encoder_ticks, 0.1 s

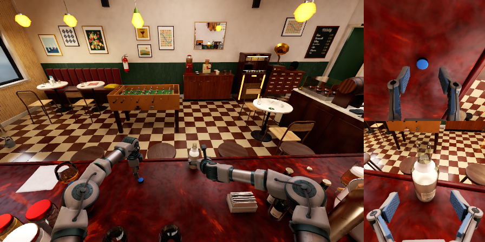R joints 108 32 -121 93 -143 38 -93, 705 -127 133, 84 19 -50, 22 -98 0, 96. L joints 103 17 -123 41 -60 81 -61, 665 237 80, 0 0 -100, 98 20 0, 59. Torso joints 528. Base. Camera 80 -4 776, 86 -4 -51, -4 -100 0
3275,2409,670,3102,419,2479,990,96,3220,2241,646,2513,1368,2972,1358,59,528,0,0,2048

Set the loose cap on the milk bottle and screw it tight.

3275,2409,670,3101,420,2479,989,96,3220,2241,647,2512,1369,2973,1356,59,528,0,0,2048
